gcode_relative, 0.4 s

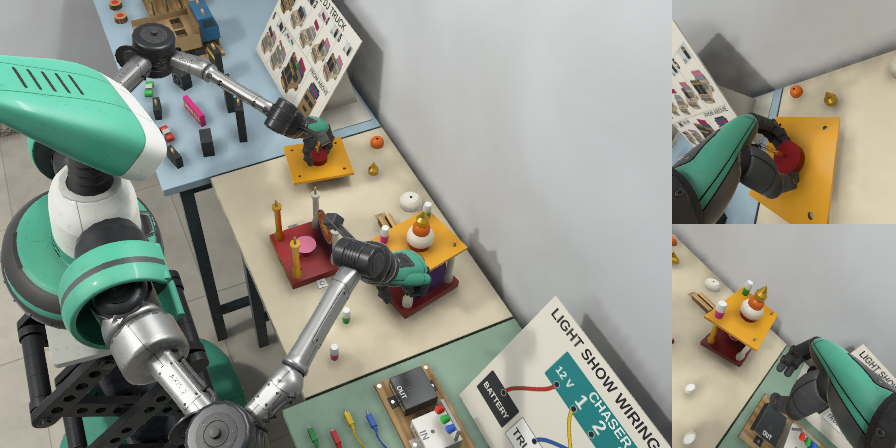R 506 -300 222, -1 0 -100, 98 18 -1, 31, tips 15 23 124, 23 70 126, 6 70 125, -10 40 66, -21 39 60. L 558 231 66, 0 0 -100, -85 -53 0, 41, tips 15 -20 124, 24 -77 125, 6 -76 125, -10 -40 61, -21 -40 55. Base. Camera 126 -907 1265, 25 59 -77, 92 -39 0

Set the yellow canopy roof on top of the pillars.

T2 G91 G1 X-7.4 Y-14.3 Z89.6 A0.1 B-0.1 C-21.2 S26.2
T2 M100 (thumb) 0.3 -1.9 0.1
T2 M100 (middle) 0.3 0.4 1.2
T2 M100 (ring) 0.1 -0.5 -1.5
T2 M100 (little) -0.7 -1.2 -2.3
